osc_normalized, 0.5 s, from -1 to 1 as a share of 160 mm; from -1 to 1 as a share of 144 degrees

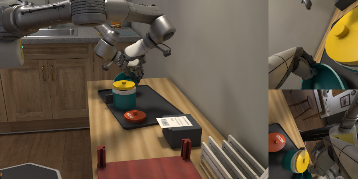R 545 -348 196, 13 56 -82, -99 14 -7, 36, tips 14 25 134, 25 77 135, 7 77 136, -11 77 131. L 645 -195 93, 41 27 -87, -80 55 -21, 0, tips 17 -44 134, 26 -57 135, 6 -56 135, -11 -43 68. Camera 62 -1406 541, 40 85 -35, 91 -42 1

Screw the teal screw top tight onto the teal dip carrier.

[0.000, 0.000, 0.000, 0.000, 0.000, 0.000, 0.31, 0.000, 0.000, 0.000, 0.000, 0.000, 0.000, 0.000, 0.000, 0.000, 0.000, 0.000, 0.000, 0.010, 0.021, 0.148, 0.000, 0.000, 0.000, 1.00, -0.005, -0.006, -0.003, 0.000, 0.000, 0.000, 0.000, 0.000, 0.000, 0.000, -0.008, -0.029]
